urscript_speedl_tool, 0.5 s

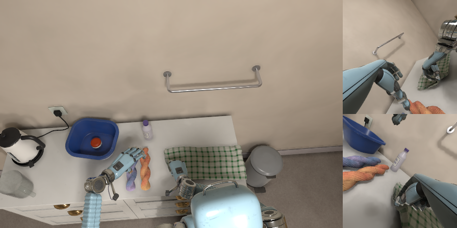R -22 1355 449, -8 100 -2, -25 0 97, 0, tips 18 78 126, 18 96 125, 7 70 72, -10 65 58, -22 62 51. L -198 1189 431, 17 97 19, -63 26 -73, 79, tips 16 -39 129, 25 -135 128, 6 -135 127, -11 -135 123, -28 -138 107. Camera 2232, -2 86 52, 100 2 0

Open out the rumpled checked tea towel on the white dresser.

speedl(in_tool([-0.085, -0.010, -0.168, 0.01, 0.32, -0.04]), a=5) # right
rq_move(255) # right
set_thumb([0.000, 0.000, 0.000]) # right
set_index([0.000, 0.000, 0.000]) # right
set_middle([0.000, 0.000, 0.000]) # right
set_ring([0.000, 0.000, 0.000]) # right
set_little([0.000, 0.000, 0.000]) # right
speedl(in_tool([0.006, -0.004, 0.001, 0.01, 0.07, -0.04]), a=5) # left
rq_move(87) # left
set_thumb([0.000, 0.001, -0.002]) # left
set_index([0.000, 0.000, 0.000]) # left
set_middle([0.000, 0.000, 0.000]) # left
set_ring([0.000, 0.000, 0.000]) # left
set_little([0.000, 0.000, 0.000]) # left
